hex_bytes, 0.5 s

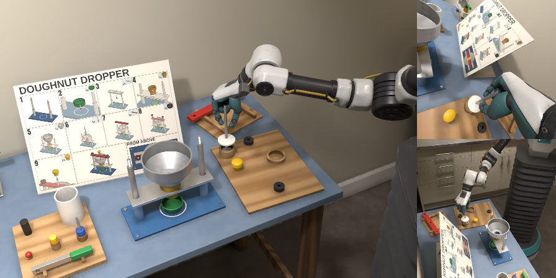R 2 872 1145, -3 100 -6, -90 0 43, 7, tips 15 31 124, 16 62 126, 6 44 75, -10 40 66, -21 39 59. Base. Camera 1000, -3 63 78, 100 5 0

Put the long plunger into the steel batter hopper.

800800800800800800FFF8018258018067AB7FD800800800800800800800800800800800800
